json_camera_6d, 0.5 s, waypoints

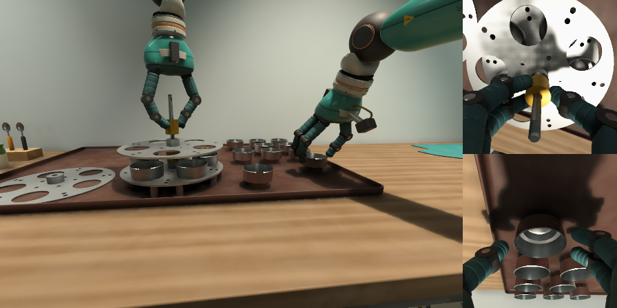R 193 -3 476, -15 77 62, -95 7 -31, 66, tips 0 -42 146, 12 41 147, -12 41 147. L -115 -65 411, -1 98 20, 88 -8 46, 15, tips 0 17 144, 12 -16 146, -12 -16 146. Base. Head 27 13. Camera 149, 0 -97 -22
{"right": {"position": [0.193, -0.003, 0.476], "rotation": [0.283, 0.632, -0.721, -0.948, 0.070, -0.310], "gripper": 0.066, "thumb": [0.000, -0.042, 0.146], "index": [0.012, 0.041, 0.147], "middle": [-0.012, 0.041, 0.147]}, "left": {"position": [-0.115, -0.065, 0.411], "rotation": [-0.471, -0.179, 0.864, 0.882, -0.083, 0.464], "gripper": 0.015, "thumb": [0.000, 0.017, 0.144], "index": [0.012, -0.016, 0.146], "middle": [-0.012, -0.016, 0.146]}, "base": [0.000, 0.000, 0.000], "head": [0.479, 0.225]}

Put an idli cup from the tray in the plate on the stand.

{"right": {"position": [0.193, 0.003, 0.478], "rotation": [0.283, 0.633, -0.721, -0.948, 0.070, -0.310], "gripper": 0.056, "thumb": [0.000, -0.034, 0.146], "index": [0.012, 0.033, 0.147], "middle": [-0.012, 0.033, 0.147]}, "left": {"position": [-0.115, -0.055, 0.414], "rotation": [-0.471, -0.180, 0.864, 0.882, -0.084, 0.463], "gripper": 0.001, "thumb": [0.000, 0.008, 0.141], "index": [0.012, -0.010, 0.144], "middle": [-0.012, -0.009, 0.144]}, "base": [0.000, 0.000, 0.000], "head": [0.478, 0.223]}
